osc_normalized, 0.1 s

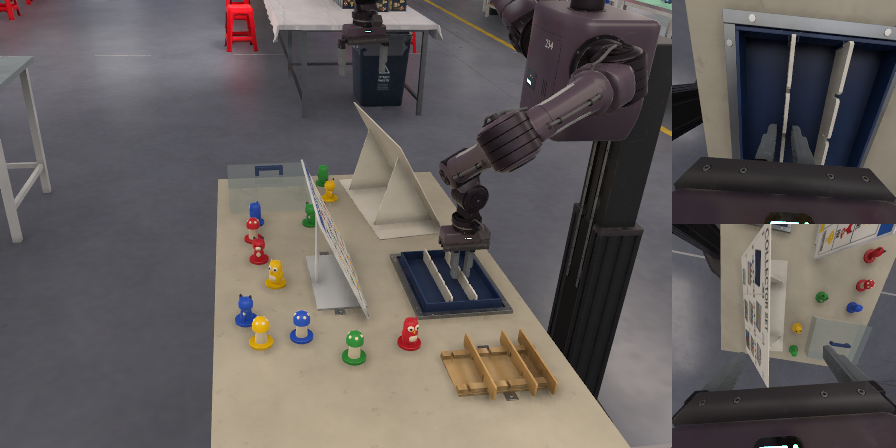R 496 -341 414, 0 0 -100, 95 31 0, 110. L 300 109 30, -1 0 -100, 100 5 -1, 20. Base. Camera 755 1404 840, -10 -88 -46, -99 10 3

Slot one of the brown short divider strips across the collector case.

[0.001, -0.002, -0.001, 0.000, 0.000, 0.000, -1.00, 0.005, 0.032, 0.070, -0.005, -0.008, 0.000, 0.56, 0.000, 0.000, 0.000]
